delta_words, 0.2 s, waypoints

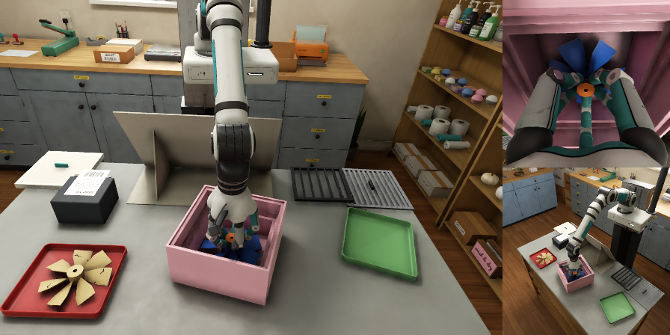R -20 537 499, 0 100 0, -35 0 94, 26, tips 0 -21 146, 20 -7 146, 12 17 146, -12 17 146, -20 -7 146. Base. Camera 599, 3 56 83, 100 -5 0

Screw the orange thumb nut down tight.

R up 1 away 1 ccw 1 open 1t500499500i501500500m501501500r500501500l499500500 B500500500
